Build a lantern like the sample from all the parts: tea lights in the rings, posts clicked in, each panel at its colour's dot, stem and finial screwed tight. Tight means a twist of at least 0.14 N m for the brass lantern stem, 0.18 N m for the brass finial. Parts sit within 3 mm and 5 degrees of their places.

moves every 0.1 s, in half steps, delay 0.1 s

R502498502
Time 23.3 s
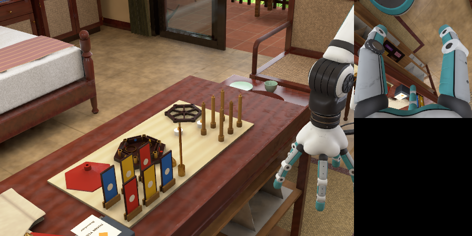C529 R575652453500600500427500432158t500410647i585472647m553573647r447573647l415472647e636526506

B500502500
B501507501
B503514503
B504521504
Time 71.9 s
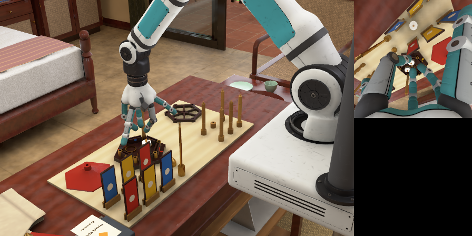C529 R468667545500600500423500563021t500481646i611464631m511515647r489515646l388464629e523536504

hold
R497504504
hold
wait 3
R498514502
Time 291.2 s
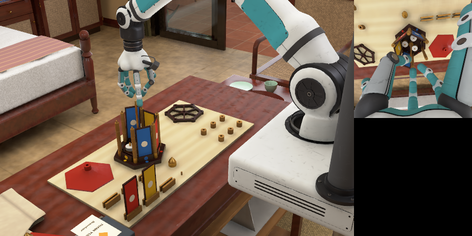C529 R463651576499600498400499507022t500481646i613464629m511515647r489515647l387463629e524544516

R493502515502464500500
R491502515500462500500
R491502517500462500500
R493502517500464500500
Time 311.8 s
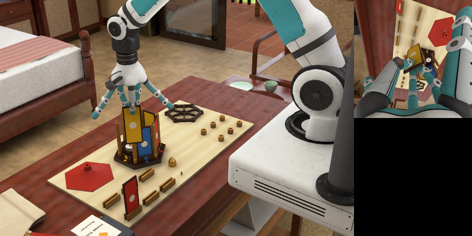C529 R462645539500600500487500599005t500491647i609464633m507509647r493508647l391464633e529528496

R476486542500536500500
R478490543500536500500
R478492543500536500500
R478496543500536500500
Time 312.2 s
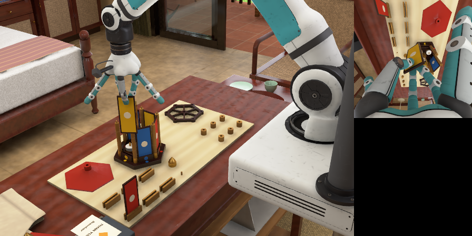C529 R458642547500600500511500599005t500491647i609464633m507509647r493508647l391464633e527531499

R476498542502536500500
R478504545502538500500
R478510545500538502500
R478518543500536502500
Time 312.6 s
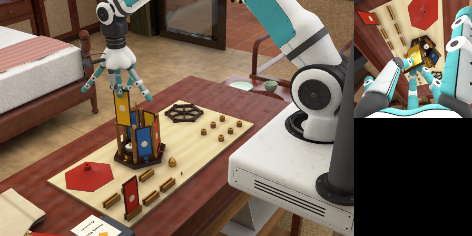C529 R454641555500600501539499592005t500491647i609464633m507509647r493508647l391464633e523536504

R479538539500532500500
R481562535500528500500
R487588524500518500500
R494602511
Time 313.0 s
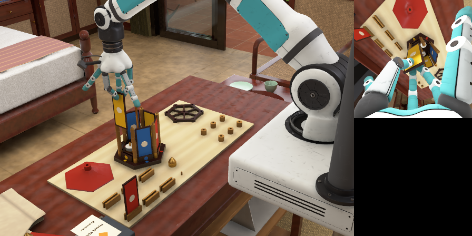C529 R449651564500600500562500579005t500491647i609464633m507509647r493508647l391464633e517547511

R497598504
R497584504
R497562504
R495542503
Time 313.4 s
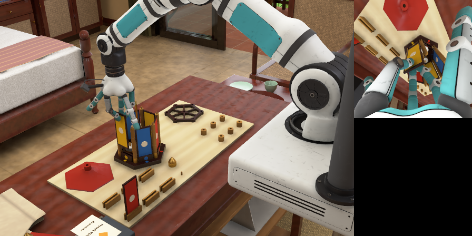C529 R449669564500600500563500578005t500491647i609464633m507509647r493508647l391464633e513554514

R495520503
hold
R497504504
hold
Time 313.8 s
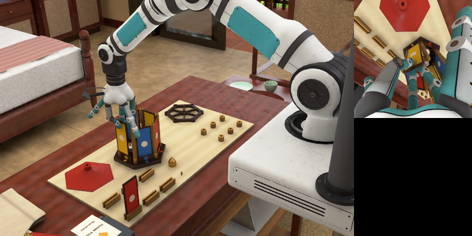C529 R449674564500600500563500578005t500491647i609464633m507509647r493508647l391464633e512557515

hold
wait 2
R501502504
R503502505498498500500
R505504507498496500500
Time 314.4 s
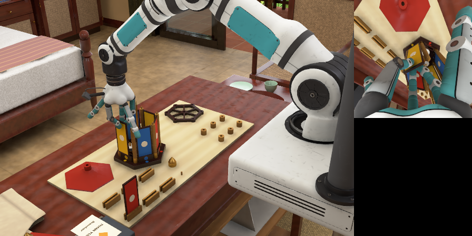C529 R449674564500600500563500578005t500491647i609464633m507509647r493508647l391464633e512557515

R506506509498496500500
R506506513
R504508513r502498499
hold
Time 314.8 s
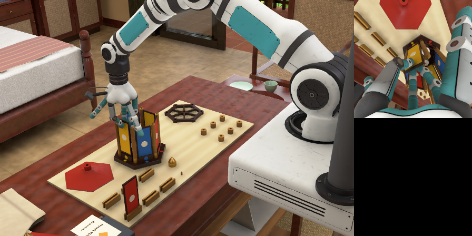C529 R451675566500600499561501579005t500491647i609464633m507509647r493508647l391464633e513557516

R499504506
hold
hold
hold
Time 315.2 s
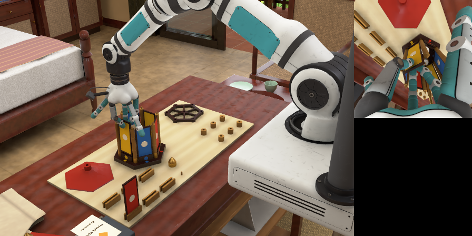C529 R452675566500600499561501579005t500491647i609464633m507509647r493509648l391464633e513557516

R497504504
R497504504498500498500
R497506506
hold
R497506504500500498500
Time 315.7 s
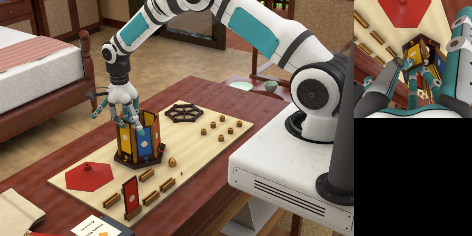C529 R452675567501600499561501579005t500491647i609464633m507509647r493509648l391464633e513558517

hold
R497510504
R497512504
R497514504
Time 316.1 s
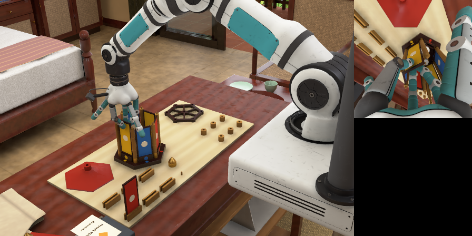C529 R452676567502600499561500579005t500491647i609464633m507509647r493509648l391464633e513558517

R497512504
R497510504
hold
hold
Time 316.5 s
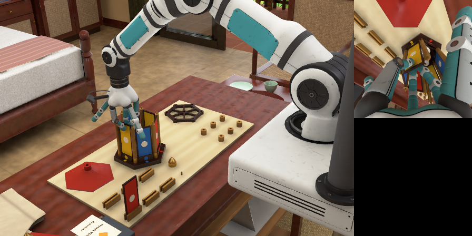C529 R452678567502600499561500579005t500491647i609464633m507509647r493509648l391464633e512559517

hold
R497508504
R497514504
R495518503
R495516503r502498499
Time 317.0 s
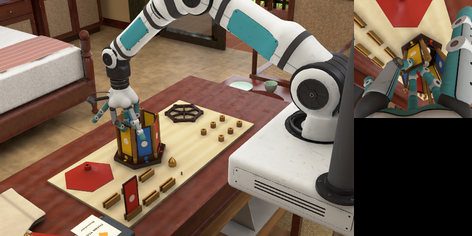C529 R452680567502600499561500579005t500491647i609464633m507509647r493509648l391464633e512561517

R497512504t500501500m500499500r501499500
Rt500499500m500501500r500501500
R497504504
Rt500499500m501501500r499501500
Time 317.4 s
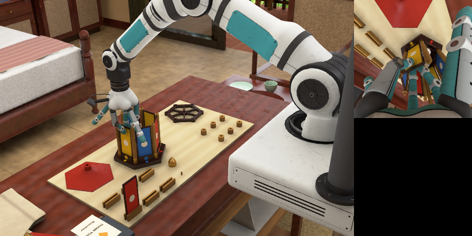C529 R452681567502600499561500579007t500490647i609464633m508510648r493509648l391464633e511561517

Rt500499500m501501500r499501500
Rt500497500m502503500r498503500
Rt500495499i501500499r497504499l499500499
Ri502499498m501502499r498503499l497499498
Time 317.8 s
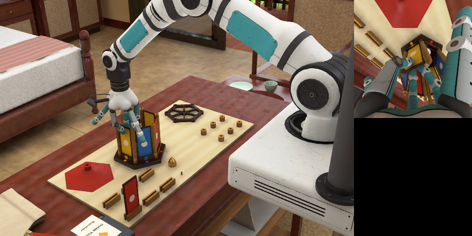C529 R452681567502600499561500579011t500488647i609464633m509511647r492511648l391464633e511561517

Ri503499497l497499497
Rl496499497
Ri504499496
Rr501500500
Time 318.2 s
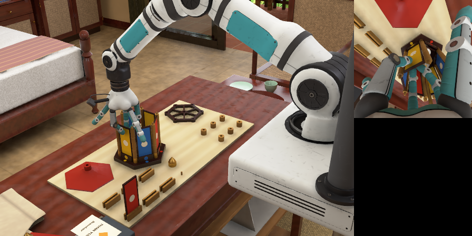C529 R452681567502600499561500579016t500484646i610464632m510513646r490513647l388464630e511561517

hold
Ri503499497l499499499
R497502504r500499500
R497492504
R497480504t500498501m501502500r498502500l499500499
R498466502t500497500m502503500
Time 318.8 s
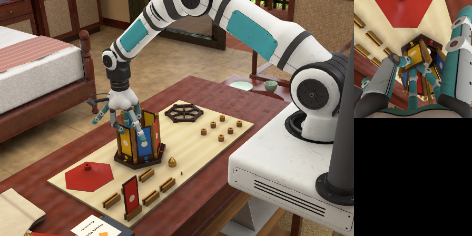C529 R452680567502600499561500579015t500484646i610464632m510513646r491513647l388463630e512561517

R497458495500496500500
R500456480498484500500t500498500
R503458464498472500500i504499496
R503468452500466500500l498499498
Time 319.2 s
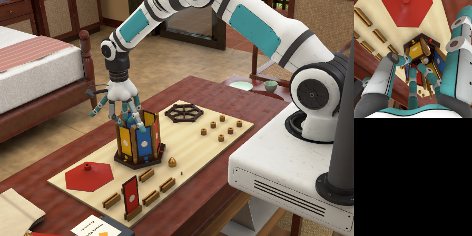C529 R452671564501600499556500583021t500481646i610464632m511515646r489515647l389464631e514554515

R504482448500464500500i503499497
R504492448498464500500
R504496448498464502500l499500499
R506498448500464502500i504499497
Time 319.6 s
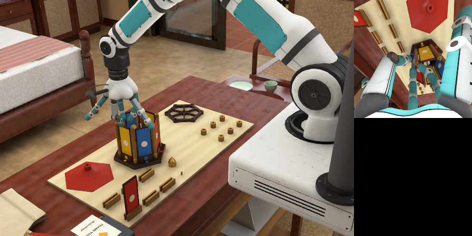C529 R454665553501600499532500595022t500481646i610464631m512516646r489515647l388463629e516545508

R506500448500464500500
R504504448500464500500i502499498
R504506448498464500500
R506506448498464500500l498499498
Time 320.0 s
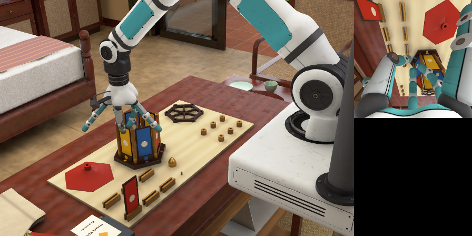C529 R456665539500600500501500600022t500481647i613463628m512516646r489515647l389464631e518539500

R506506446500464500500
R506508446500464500500
R504508448498464500500l499500499
R503508450498464500500
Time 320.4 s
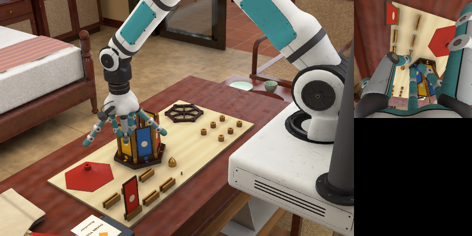C529 R457666526500600500474500596022t500481647i613463629m512516646r489515647l387463629e519535494

R506508448500464500500
R506510446500462500500
R506510448500462502500
R506508448500464502500l498499498
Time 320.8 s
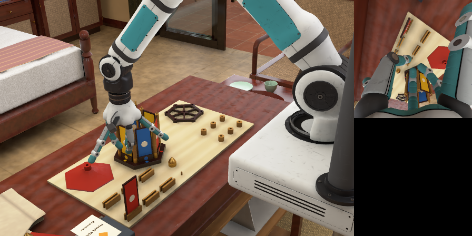C529 R459667516500600500451500587022t500481647i613463629m512516646r489515647l389464631e519533490

R506508448498466500500
R502508454498468500500
R503508460500472500500l499500499
R503504472500480500500
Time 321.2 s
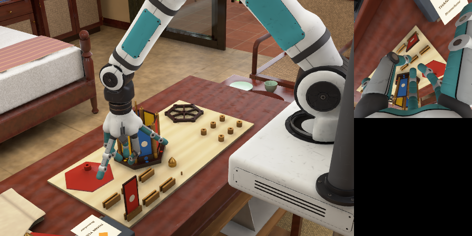C529 R460668504500600500429500571022t500481647i613463629m512516646r489515647l387463629e520531485

R501504484500488500500
R497504493498494500500
hold
hold
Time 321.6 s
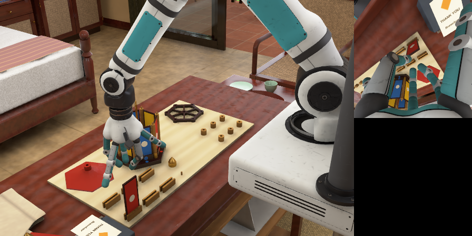C529 R461669499500600500422500563022t500481647i613463629m512516646r489515647l389464631e520530483

Rl498499498
hold
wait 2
R502512502
R502526502
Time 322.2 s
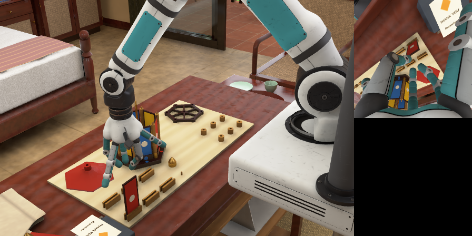C529 R461669499500600500422500563022t500481647i613463629m512516646r489515647l387463629e520530483

R501540504
R499550504
R500554502
R500552502
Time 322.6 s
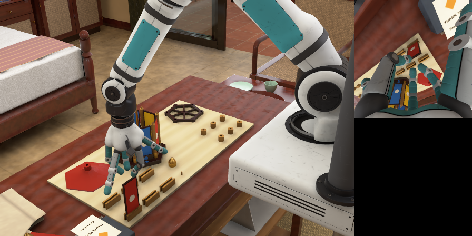C529 R461676499500600500422500563022t500481647i613463629m512516646r489515647l387463629e516534484

R498540502
R498528502
R500516502
hold
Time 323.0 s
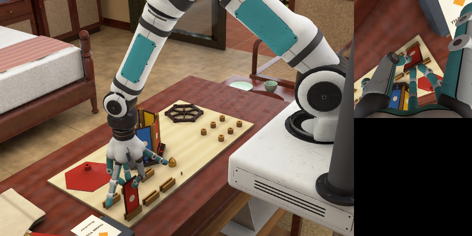C529 R461685499500600500422500563022t500481647i613463629m512516646r489515647l387463629e511539486

hold
Rt500502500m499499500r501498500
Rt500505500m497496500r503496500
Rr503496500
Rt500505500m497496500r504495500
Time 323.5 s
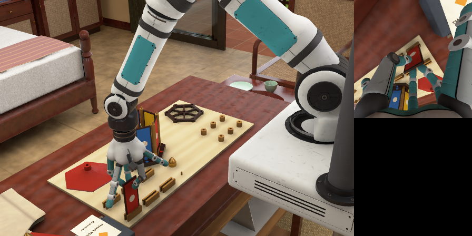C529 R461685499500600500422500563019t500483647i613463629m511515647r490514647l387463629e511539486

Rt500505500m497496500r504495500
Rt500505500m497496500r504495499
Rt500505500m497496500r504494501
Rm496495500r504494502
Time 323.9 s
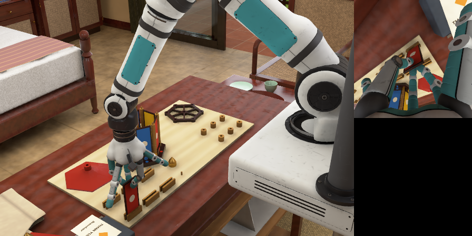C529 R461685499500600500422500563007t500489647i613463629m508510647r494509648l387463629e511539486

Rt500500499m495494501r501499499
Rt500503499r504495497
Rt500504498i498501502m497497497r505494496l502501502
Ri497501503m497498495r505495497l503501503
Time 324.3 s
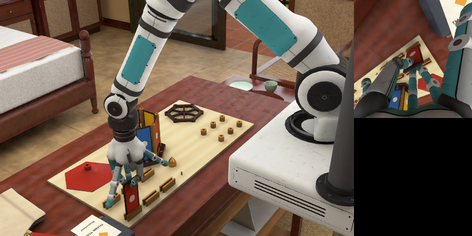C529 R461685499500600500422500563004t500489648i613463629m506507650r494507650l387463629e511539486

Rl503501503
Ri497501502
Rl502501502
R497502504i499501501m497498498
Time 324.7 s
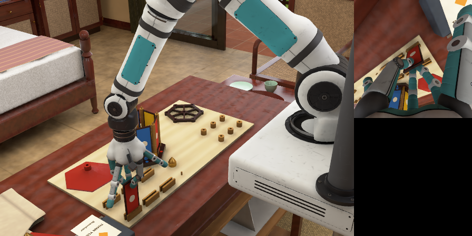C529 R461685499500600500422500563004t500490648i610464632m507508647r494507650l390464632e511539486

R497492504i497501502
R497478504
R500470502
R499464504500502500500
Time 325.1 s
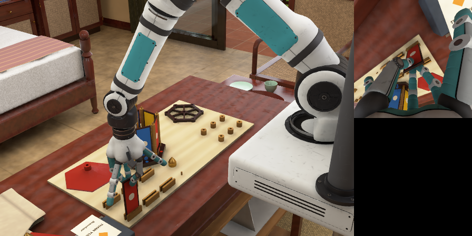C529 R461682499500600500422500563004t500490648i606465634m507508647r494507650l391465633e512538485

R496448511500508500500
R494434521500516500500
R492436531500526500500
R488442541500534498500
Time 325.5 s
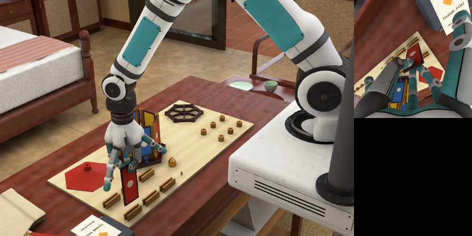C529 R461671501499600500426499567004t500490648i605466635m507508647r494507650l391465633e519531484

R488452545500536498500
R488460543500536500500
R488468543500536500500
R488470545500538500500
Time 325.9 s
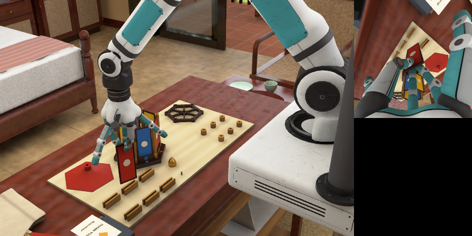C529 R459659510500600500447499585004t500490648i605466635m507508647r494507650l391465633e524528486

R490474545500538500500
R488476543500536500500
R488478543500536500500
R488480543500536500500
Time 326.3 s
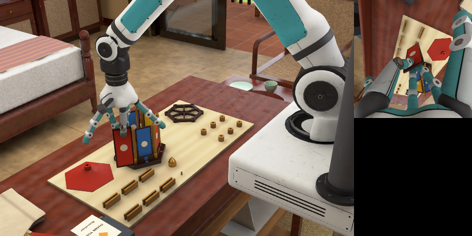C529 R457652520499600500476500597004t500490648i605466635m507508647r494507650l391465633e525528489

R490482545500536500500
R488484545500536500500
R488484543500538500500
R488486543500538500500
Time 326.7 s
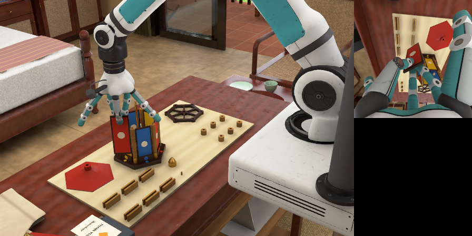C529 R455648528499600500500500600004t500490648i605466635m507508647r494507650l391465633e525529492

R488488543500536500500
R488488545502536500500t500505497r503495497
R488488545502536500500
R488490545500536500500
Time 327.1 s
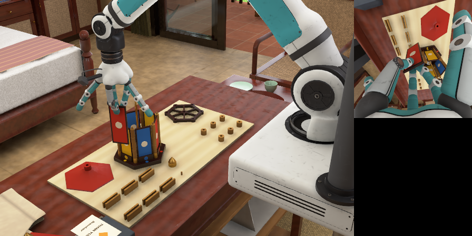C529 R453644537499600501529499596004t500490647i605466635m507508647r494507650l391465633e524531495

R490490545500536500500
R488492543500536500500
R488492543500538500500
R488494545500538500500
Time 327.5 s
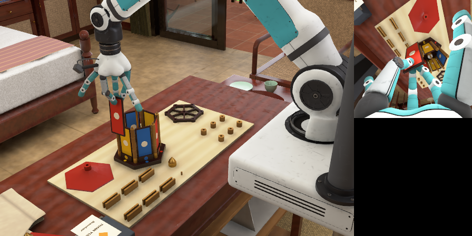C529 R451642546500600501554499584004t500490647i605466635m507508647r494507650l391465633e523534499

R488496545500536500500
R488496545500536500500
R488496545500536500500
R488496545502536500500
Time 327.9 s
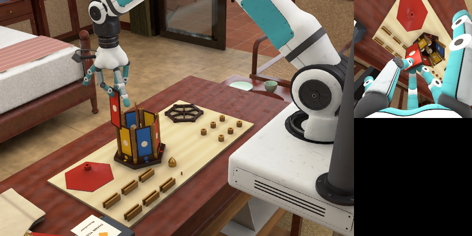C529 R448640556500600501578500563004t500490647i605466635m507508647r494507650l391465633e520539505

R488498545502536500500
R488500545500538502500
R488502545500538502500
R488504545500536500500
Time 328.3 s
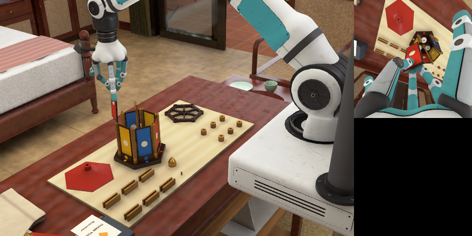C529 R446639565499600501593500538004t500490647i605466635m507508647r494507650l391465633e518544509

R488506545500536500500
R486508544500536500500
R486510540500532500500
R489512539502530500500
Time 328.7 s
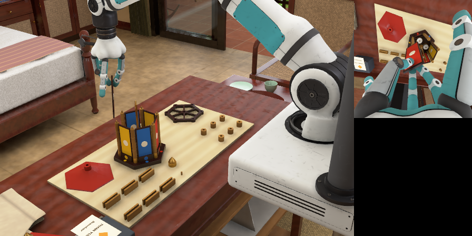C529 R444639574500600501599500511004t500490647i605466635m507508647r494507650l391465633e516551514

R489518537502530500500
R488526534500528500500
R489548528500520500500
R492568523500514502500
